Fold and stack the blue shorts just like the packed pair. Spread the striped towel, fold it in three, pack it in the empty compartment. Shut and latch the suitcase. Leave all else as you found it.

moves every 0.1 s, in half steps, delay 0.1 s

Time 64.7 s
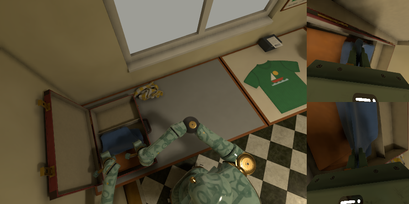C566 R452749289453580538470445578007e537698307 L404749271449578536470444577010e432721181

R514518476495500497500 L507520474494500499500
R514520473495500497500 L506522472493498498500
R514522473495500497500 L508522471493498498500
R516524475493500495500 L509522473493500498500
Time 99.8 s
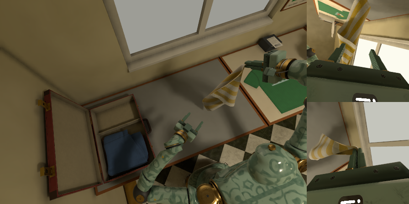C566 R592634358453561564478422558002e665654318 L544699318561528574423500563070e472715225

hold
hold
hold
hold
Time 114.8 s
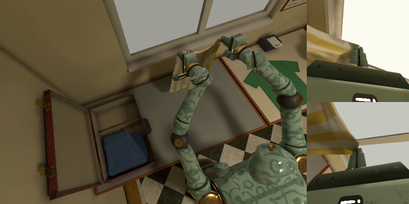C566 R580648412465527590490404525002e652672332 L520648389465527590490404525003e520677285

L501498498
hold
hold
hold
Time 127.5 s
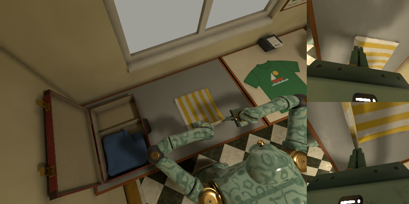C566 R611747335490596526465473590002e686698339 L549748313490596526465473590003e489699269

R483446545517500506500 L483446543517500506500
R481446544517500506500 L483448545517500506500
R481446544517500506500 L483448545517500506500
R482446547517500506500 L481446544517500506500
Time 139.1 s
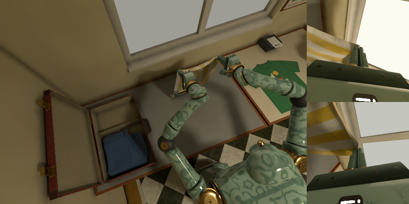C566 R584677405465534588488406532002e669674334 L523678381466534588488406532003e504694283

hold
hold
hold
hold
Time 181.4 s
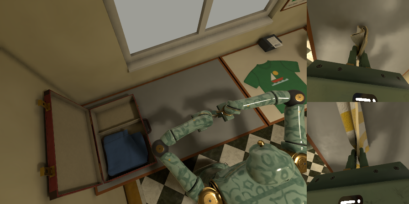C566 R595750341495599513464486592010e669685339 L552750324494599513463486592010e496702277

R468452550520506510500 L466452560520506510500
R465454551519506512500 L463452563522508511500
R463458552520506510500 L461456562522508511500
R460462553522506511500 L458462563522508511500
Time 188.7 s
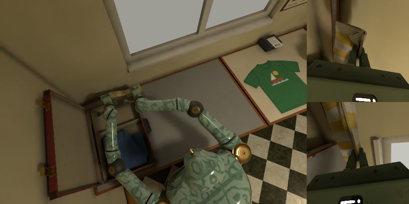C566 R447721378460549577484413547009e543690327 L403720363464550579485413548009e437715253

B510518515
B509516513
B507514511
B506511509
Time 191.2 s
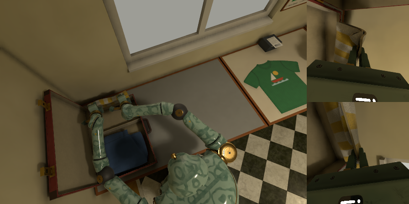C566 R426726369456552574481415549009e522692324 L383726352460552575482415549009e422717243

R503550500493500496500 L502550501493500496500
R501552498493500496500 L503554500494498495500
R503552497491500498500 L503554500491498495500
R503554497490500497500 L503554497491500495500
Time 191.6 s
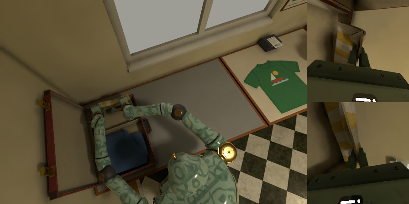C566 R427737369457556571479418553009e521697325 L383737352461557573479418553009e423721244

R503554497490500497500 L503554497490500497500
R502552494488500495500 L501554496488500495500
R504544493487500494500 L504546493487500494500
R506534487485498493500 L506536487485500493500
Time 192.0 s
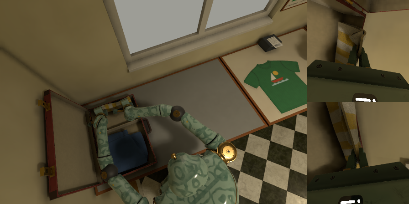C566 R427749369459563566477423559009e520704326 L383749352463563568477423559009e425724246

R509528476482500493500 L511526478482500493500
R514524470479500494500 L513522472479500494500
R515520469481500492500 L513518469479500494500
R513514472482500493500 L511514470482500493500
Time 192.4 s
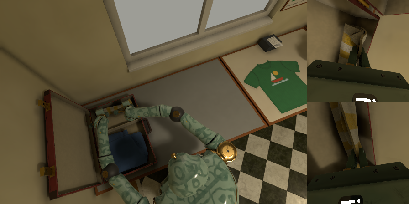C566 R428756365462572558474431568009e520706326 L385756348466572560474431568009e426725247

R509510476487500494500 L509510476487500494500
R507508482490500497500 L507508482488500495500
R505504491494500498500 L503502490
hold
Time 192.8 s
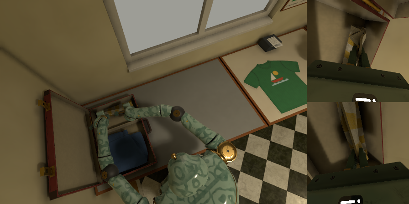C566 R430759360464579550471439574009e521706326 L387759343469579553471440574009e425725246

hold
L501498498
R503498497 L503500497
R504502493496500499500 L504504493496500499500
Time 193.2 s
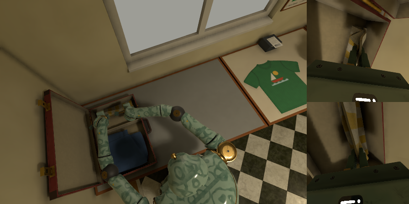C566 R430759360465579550471440575009e521706326 L387759343469580552471440575009e425725246

R505506488493500496500 L505508488493500496500
R508512484490500497500 L508512484488500495500
R509516476487500494500 L511516478485500496500
R512518473482500493500 L510520475484498494500
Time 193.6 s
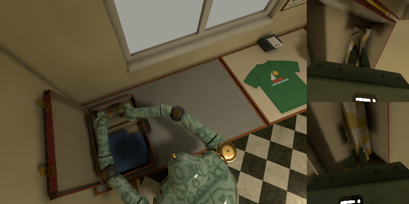C566 R431762357466583545470445578009e521706327 L388762340471583547470445578009e425725246

R511520470482500493500 L510522472482498493500
R513522472482500493500 L513524472481500492500
R513522472481500492500 L513524472481500492500
R510520475481500492500 L510520475482500493500
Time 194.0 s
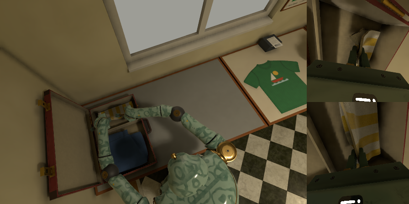C566 R433766351471589535468457584009e521708327 L390767335475590536467457584009e425725246

R508518478484500494500 L508516478482500493500
R508512484488500495500 L508512484487500494500
R507508488490500497500 L506508489490500497500
L504504493
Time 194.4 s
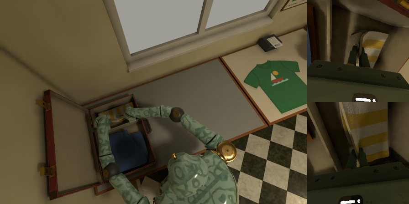C566 R435770347474593525466467588009e520710326 L392770331479594527466467588009e427725248

L501500496
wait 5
L500498497
R501500498
hold
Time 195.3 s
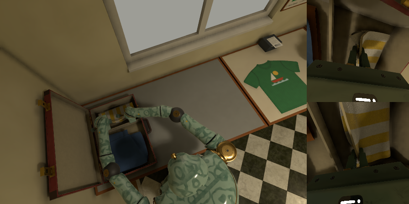C566 R435770347475594524466469589009e520710326 L392771330479594526466468588009e427725248

hold
hold
hold
R504496495500500500527 L502498494500500500527
R505496491 L505496488e487498484
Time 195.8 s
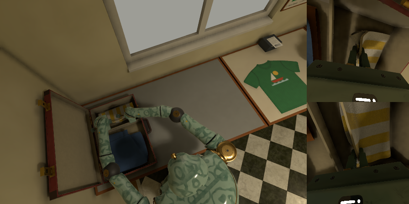C566 R435771347475594524466469589009e520711326 L392771330479594526466468588011e427725248

R506494489503500500500 L506494487
R506492489 L506490489502500501500
R505486491502500501500 L505486491
R504478493502500501500 L504480493503500500500
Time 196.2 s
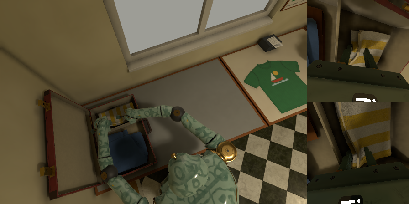C566 R436769345475593525466467588036e521709327 L393770328478594526466467588036e424725244

R505468491 L504468493503500500500
R505460491504500501500 L505458491504500501500
R505448488 L506446489
R506440487504500501500 L506440487504500501500
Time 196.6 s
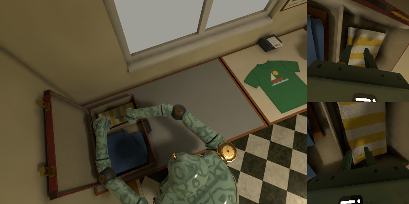C566 R437762343474593527466465587036e523705328 L393763326478593529466465587036e422724242

R507436485506500502500 L507436485506500502500
R507440485507500504500 L507440482507500504500
R506450487506500502500 L507452485506500502500
R505466491504500501500 L503466490504500501500
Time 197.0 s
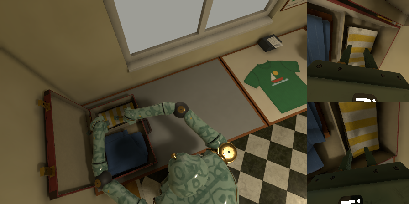C566 R438750340472591531467461586036e525697329 L395750323476591533467461586036e418720237

R502484494 L501482496
R501494498502500501500
R501498498 L503498500
hold
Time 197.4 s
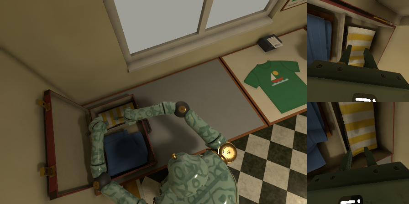C566 R438747339471590532467459585036e525694328 L395747322476591534467459585036e417718235

E502498
E519482
E548453
E582420
E606398
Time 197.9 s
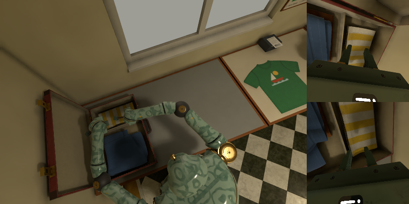C566 R438747339471590532467459585036e525694329 L395747322476591534467459585036e417718236

E611393
E595408
E563439
hold
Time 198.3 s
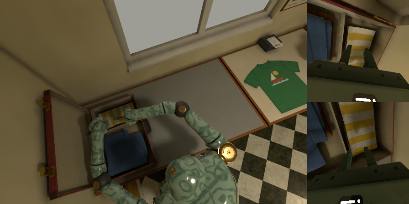C566 R438747339471590532467459585036e525694329 L395747322476591534467459585036e417718236

hold
hold
hold
hold
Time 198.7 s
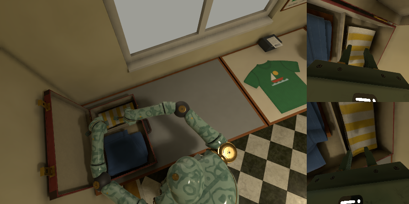C566 R438747339471590532467459585036e525694329 L395747322476591534467459585036e417718236

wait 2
B495500499
B485499497
B472499495
B461498493
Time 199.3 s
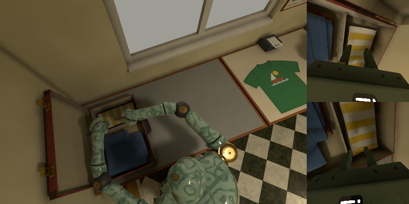C566 R440747338472590532468459585036e528694327 L397748322477591534467460585036e419718234

B452497491
B444497488
B438498487
B435498487
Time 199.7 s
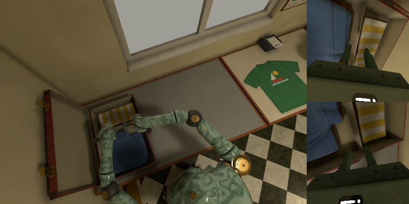C566 R457747326472590533470459586036e544694313 L413747311477591535469460586036e433718223

B433497487
B434497487
B438497487
B444498489
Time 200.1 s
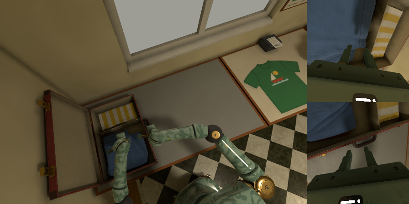C566 R480747309474590534473459587036e566694292 L436747295478591536473459587036e452718207

B451498490
B461498492
B471498494
B483499497
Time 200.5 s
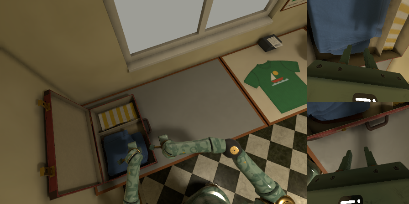C566 R497746295474590535476459588036e583694276 L453746282479591536475459588036e466718194

hold
hold
hold
hold
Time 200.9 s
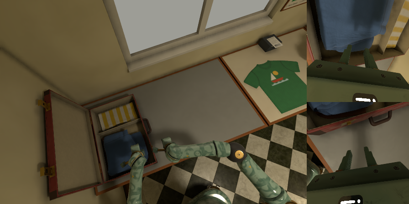C566 R500747292475590535476459588036e586694273 L455747280480591536476459588036e469718191

hold
hold
hold
R503496501500500500464 L500490496504496499518
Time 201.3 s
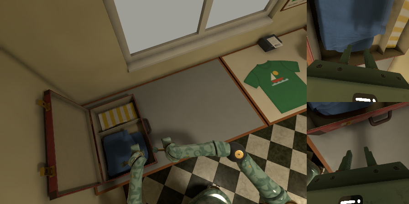C566 R500747292475590535476459588036e586694273 L456747280480591536476459588036e469718191

R505494502499500503500 L501478491507492495500
R508494505498498505500 L499468485510486494500
R512494508496498506500 L497460482512482491500
R514494509496498506500 L496454478515480490500
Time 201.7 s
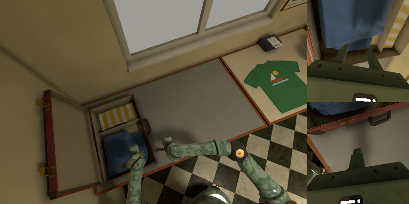C566 R501746293473590534477459588000e588693274 L455743279480590539470456585054e467718189

R514492509496498506500 L494450474517478489500
R514492509496498506500 L494448472517476489500
R515492511496498506500 L492448473516476487500
R515492511494498507500 L491450471516478487500
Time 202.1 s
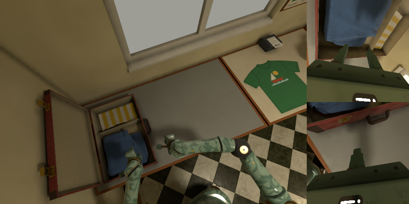C566 R504745295469590531477461589000e593694278 L454733274480586547453450573054e463715182

R513492512495500508500 L488450470517478489500
R514494509497498508500 L488450468517476489500
R514494509496498506500 L487452466517476489500
R515492511496498506500 L484452465516478487500
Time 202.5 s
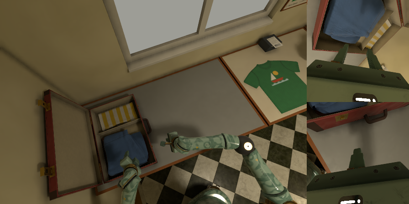C566 R507744298464589528478463590000e599695281 L452723268478581554437446556054e460712175

R515492511496498506500 L481450462516478487500
R514492509496498506500 L479452463517476489500
R513492512496498506500 L479454463517476489500
R513492512495498508500 L479452461517476489500
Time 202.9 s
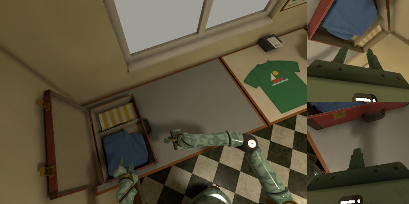C566 R510742300459588525478465591000e604696284 L448713260475576560424446537054e457710167

R515492511495498508500 L478452459517478489500
R515492511496498506500 L476454460517478489500
R514492509496498506500 L474456461516476487500
R514494509496498506500 L473456459516476487500
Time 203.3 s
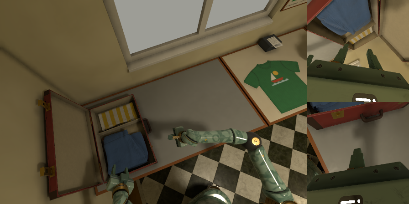C566 R513741303454586521479467592000e609697286 L443703252470570565415449517054e456707159

R515494511496498506500 L475454458517476489500
R515492511496498506500 L476454456517478489500
R515492511495498508500 L475452452517478489500
R515492511495498508500 L474454450517476489500
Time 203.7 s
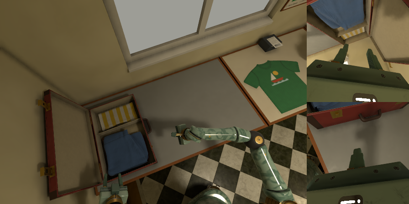C566 R516740305450585518479469593000e614699288 L437694243465565568410456495054e455705151

R515492511496498506500 L475456452517476489500
R513492510496498506500 L471456453517476489500
R515492511496498506500 L467456453517476489500
R515492511496498506500 L462460457517476489500
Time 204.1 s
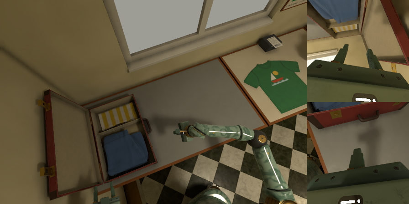C566 R519738308446583514479471593000e619701290 L431684233458559569410466474054e455703144

R515492511496498506500 L460464462517476489500
R513494510496498506500 L453470467517478489500
R513494510497498508500 L446474471517478489500
R512494508497498508500 L437476475515480490500
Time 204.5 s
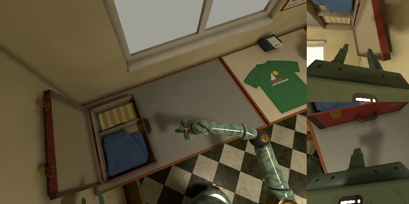C566 R522737310442581511479473594000e623702291 L422677225451554568413478455054e456702141

R512494508496500506500 L431478477513480491500
R510494509495500504500 L430484480512482493500
R509494507497498503500 L433486481512484493500
R508496505497498503500 L445490485511486496500
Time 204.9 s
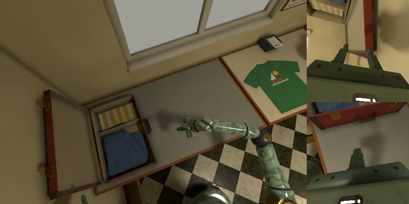C566 R524736312438578508479474594000e627704291 L408673220445551566420490441054e456701142

R505496502 L460492492507490497500
L479496495
R502498499
hold
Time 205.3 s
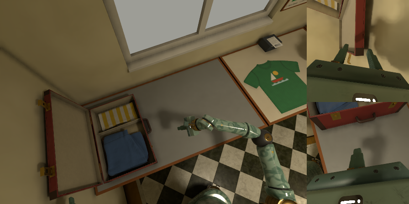C566 R525735313437577506479475595000e628705291 L399671218442550565424496436054e456700144

R502498499501500502500 L502498499
hold
hold
L497502503
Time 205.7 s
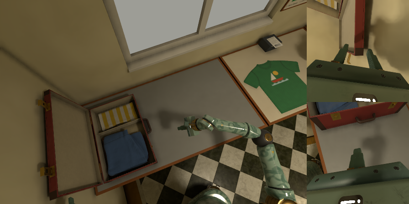C566 R525735313436577506479475595000e628705291 L399671218442549565424495435054e456700144

L490506508
L484510515
L480514521
L477518524
